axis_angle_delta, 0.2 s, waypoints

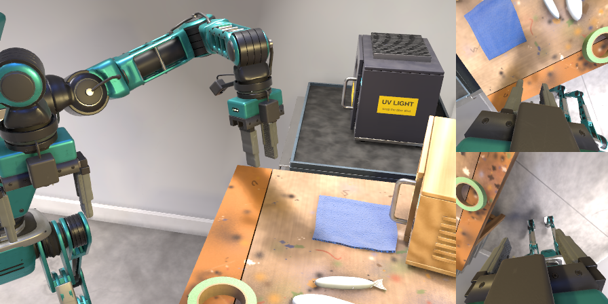R 405 63 200, 0 0 -100, 0 -100 0, 94. L 357 468 159, 17 6 -98, 14 -99 -4, 37. Camera 1001 -11 605, -74 46 -48, 53 85 0

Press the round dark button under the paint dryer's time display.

right position: 0.0 0.0 0.0
left position: 4.0 2.3 -2.1; rotation: 0.33 -0.77 0.55 7.3; gripper: 0.0
